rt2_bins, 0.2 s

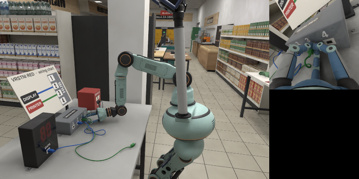R 519 318 44, 74 66 -16, 15 -39 -91, 0, tips 0 -9 145, 3 0 142, -1 11 144. Base. Camera -286 1218 599, 42 -86 -29, -90 -44 2

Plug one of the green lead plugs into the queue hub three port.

0 125 127 128 124 129 126 247 128 123 129 132 130 129 124 132 129 128 128 128
